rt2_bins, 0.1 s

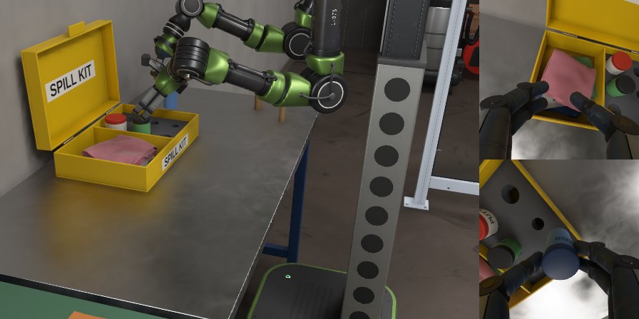R 538 21 167, 0 -1 -100, -57 -82 0, 33, tips 0 -26 145, 12 25 146, -12 25 147. L 485 326 201, 64 0 -77, 11 -99 10, 26, tips 0 22 145, 12 -21 147, -12 -21 146. Base. Camera -96 1570 713, 23 -87 -43, -96 -27 4

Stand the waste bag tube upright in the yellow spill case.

0 125 141 127 127 128 130 217 128 128 128 128 128 128 128 128 128 128 128 128 128 128 128 201 128 128 128 128 128 128 128 128 128 128 128 128
